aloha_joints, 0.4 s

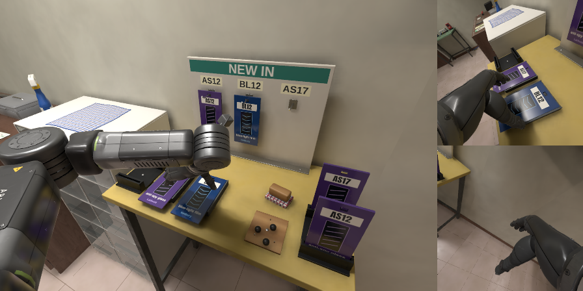R joints 0 78 56 110 86 -105 10, 334 -499 257, 0 0 -100, 100 0 0, 96, tips 15 -12 123, 21 106 124, 4 106 125, -13 107 122, -28 104 102. L joints 98 51 -92 114 60 -115 151, 484 307 93, 28 0 -96, -1 -100 -1, 96, tips 16 12 123, 21 -106 124, 4 -106 125, -13 -107 122, -28 -104 102. Torso joints 233. Base. Head 26 29. Camera 123 38 500, 74 38 -55, 43 -90 -4
[1.711, 0.887, -1.606, 1.994, 1.039, -2.009, 2.638, 1.00, 0.016, 0.012, 0.123, 0.021, -0.106, 0.124, 0.004, -0.106, 0.125, -0.013, -0.107, 0.122, -0.028, -0.104, 0.102, 0.002, 1.354, 0.980, 1.928, 1.498, -1.837, 0.182, 1.00, 0.015, -0.012, 0.123, 0.021, 0.106, 0.124, 0.004, 0.106, 0.125, -0.013, 0.107, 0.122, -0.028, 0.104, 0.102, 0.233, 0.000, 0.000, 0.000, 0.448, 0.501]

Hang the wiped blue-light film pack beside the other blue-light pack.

[1.837, 0.817, -1.780, 1.872, 1.324, -2.021, 2.531, 1.00, 0.016, 0.012, 0.123, 0.021, -0.106, 0.124, 0.004, -0.106, 0.125, -0.013, -0.106, 0.122, -0.028, -0.104, 0.102, 0.001, 1.352, 0.979, 1.929, 1.497, -1.836, 0.182, 1.00, 0.015, -0.012, 0.123, 0.021, 0.106, 0.124, 0.004, 0.106, 0.125, -0.013, 0.107, 0.122, -0.028, 0.104, 0.102, 0.234, 0.000, 0.000, 0.000, 0.448, 0.501]
